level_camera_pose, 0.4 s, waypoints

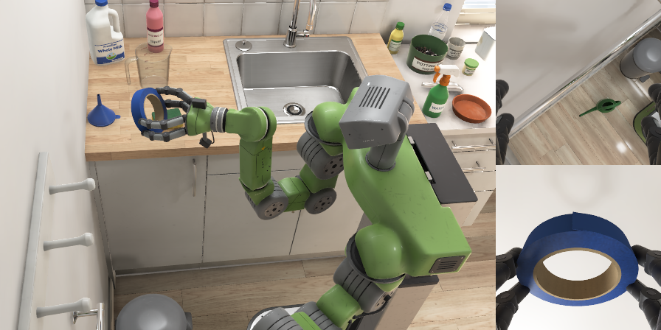R -146 917 1004, -97 13 22, -22 0 -98, 96, tips 19 -57 147, 18 55 147, -18 56 147, -18 -58 147. L -148 1077 362, -40 90 18, 49 4 87, 126, tips 18 74 147, 18 -74 147, -18 -74 147, -18 74 147. Camera 2223, 6 73 68, 100 -9 0
R463729501403513522478500402096t500500500i500500500m500500500r500500500 L463769340460590518549504587126t500500500i500500500m500500500r500500500

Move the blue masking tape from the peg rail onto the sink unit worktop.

R468744536413534536462500408081t500518501i501471499m501473500r501530500 L463769340460590518549505587126
